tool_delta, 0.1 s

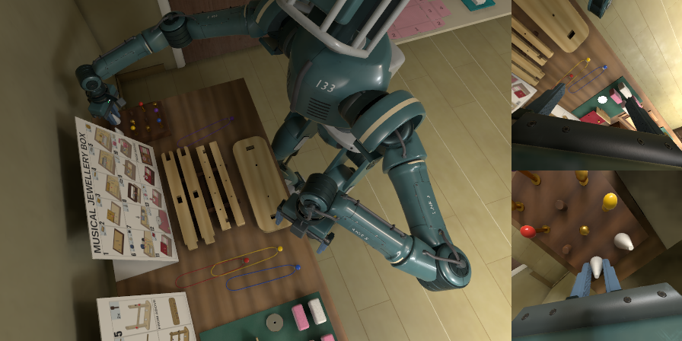R -512 1038 715, 0 100 -1, -21 -1 -98, 22. L 95 853 243, -9 99 -11, 80 0 -60, 110. Base. Camera 1097, -1 90 44, 100 2 0

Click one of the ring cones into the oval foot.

R500500503500500500478 L500500500 B500500500
